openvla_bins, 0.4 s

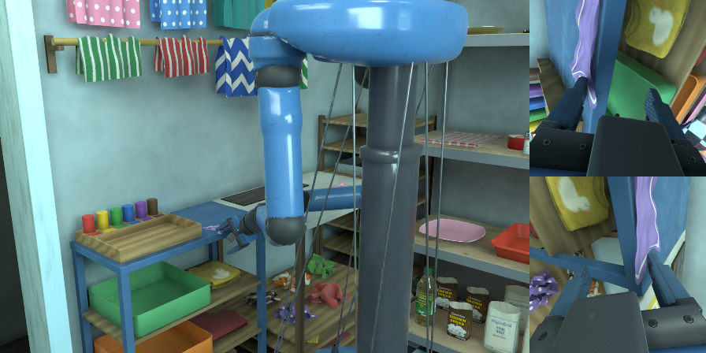R -15 179 1808, -59 43 68, -43 -88 19, 76. L -130 213 1690, -60 43 68, 43 88 -18, 76. Base. Camera 1323, -1 -97 -24

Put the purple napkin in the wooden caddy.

127 133 129 128 128 128 206 128 132 129 128 128 128 206 128 128 128
